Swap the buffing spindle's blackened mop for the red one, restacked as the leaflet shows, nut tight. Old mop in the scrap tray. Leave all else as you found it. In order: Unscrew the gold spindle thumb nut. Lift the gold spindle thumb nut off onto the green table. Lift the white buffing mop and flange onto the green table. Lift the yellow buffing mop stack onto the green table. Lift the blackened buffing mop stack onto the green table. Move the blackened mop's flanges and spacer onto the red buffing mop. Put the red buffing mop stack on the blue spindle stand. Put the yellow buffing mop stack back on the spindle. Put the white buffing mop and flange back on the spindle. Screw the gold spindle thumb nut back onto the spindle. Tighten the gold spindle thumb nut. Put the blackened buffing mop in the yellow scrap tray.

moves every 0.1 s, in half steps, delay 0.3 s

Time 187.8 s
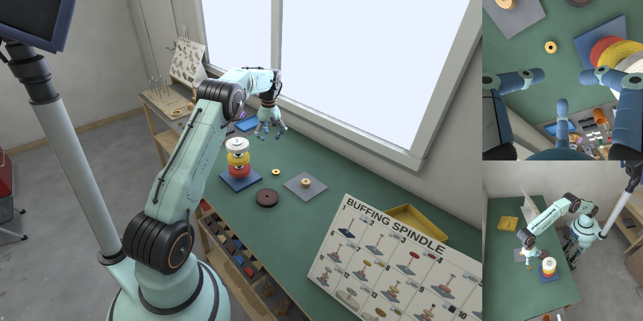C538 R520654487499600499404500528049t500466636i528516633m472516634e483574412

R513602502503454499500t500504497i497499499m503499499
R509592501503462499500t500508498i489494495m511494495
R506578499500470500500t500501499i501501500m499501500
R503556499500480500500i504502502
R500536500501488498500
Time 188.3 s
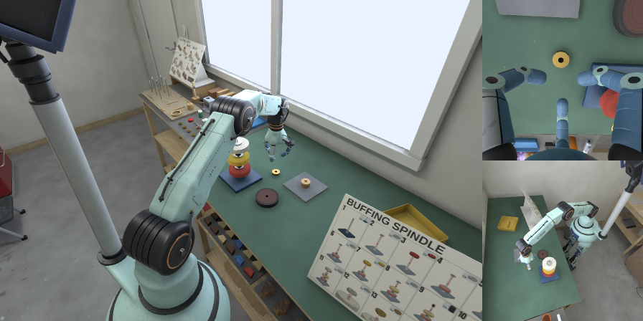C538 R527681488500600500402500481044t500469634i526515632m474515632e489588417

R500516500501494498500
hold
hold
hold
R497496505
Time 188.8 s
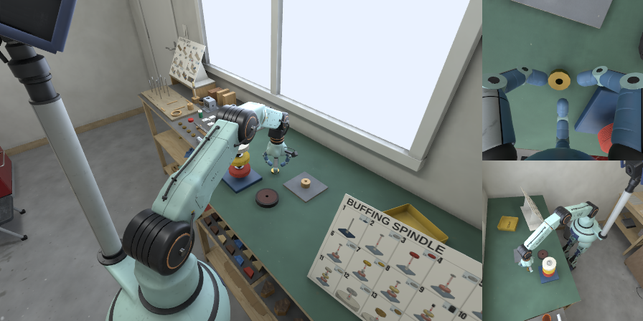C538 R528695488500600500407500464044t500470633i526515633m474515632e491596419

R495494514
R490494529
R487494544
R485500550
R486504549
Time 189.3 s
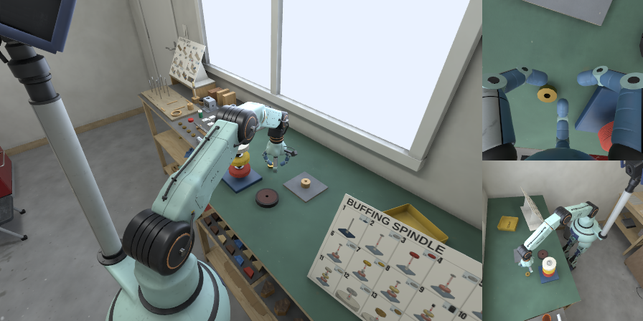C538 R527694489500600500407500464045t500470633i526515633m474515632e490597419

R490508532
R496508517
R498504506
hold
hold
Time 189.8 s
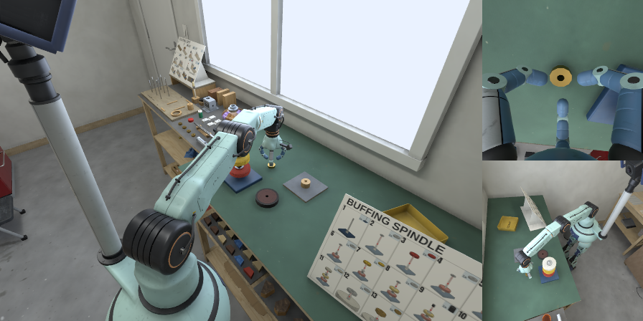C538 R524694501500600500407500464045t500470633i526515633m474515632e488612424

R499508502
R498516503
R499526502
R500532500
R502532501
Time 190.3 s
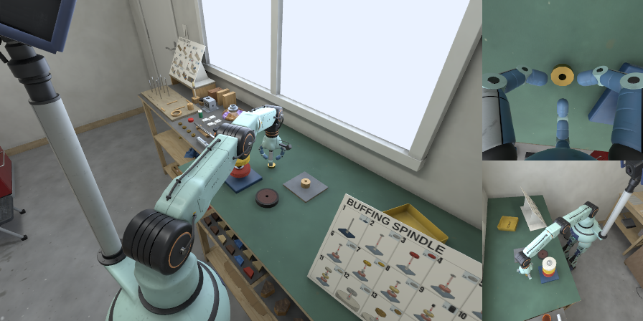C538 R524695502500600500407500464045t500470633i526515633m474515632e487615425

R502526501
R500516500
R500508500
hold
hold
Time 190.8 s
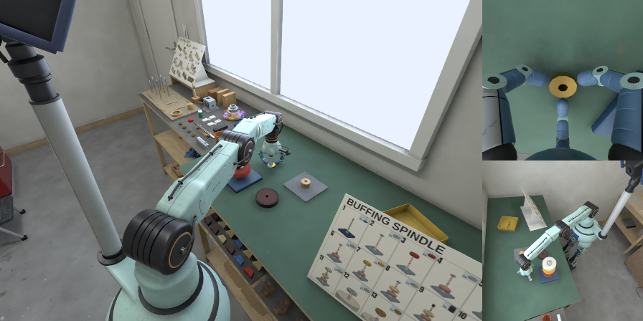C538 R524703502500600500407500464045t500470633i526515633m474515632e487622425

R499500502
hold
hold
Rt500504500i495497500m504498500
Rt500509500
